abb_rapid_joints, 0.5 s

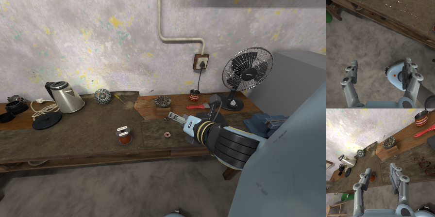R joints -48 5 130 -48 -32 -82, 284 -339 238, 81 -37 -45, -58 -60 -56, 48. L joints 11 10 106 20 -95 162, 489 248 241, 34 -18 -92, -41 -91 3, 104. Torso joints 625. Camera 125 -64 553, 49 -58 -65, -77 -64 0
T_ROB_R: MoveAbsJ [-47.7,4.8,129.8,-47.6,-31.9,-82.0], vmax, fine, tool0;
T_ROB_R: g_MoveTo 48.4;
T_ROB_L: MoveAbsJ [10.6,9.6,105.8,20.0,-94.9,161.9], vmax, fine, tool0;
T_ROB_L: g_MoveTo 104.0;
Set_torso [624.8];

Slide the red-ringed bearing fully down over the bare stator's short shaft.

T_ROB_R: MoveAbsJ [-38.2,10.3,126.4,-31.2,-45.3,-70.8], vmax, fine, tool0;
